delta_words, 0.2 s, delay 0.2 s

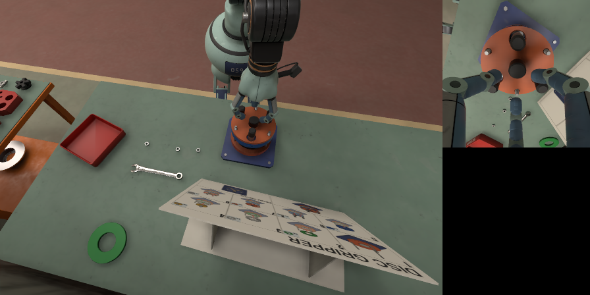R 78 452 353, -1 100 0, -20 0 -98, 46, tips 0 -31 146, 27 16 146, -27 15 146. Base. Camera 614, -2 88 48, 100 2 0

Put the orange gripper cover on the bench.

R right 7 down 36 away 1 tipaway 0 close 2t500502500i498499500m502499500 B500500500
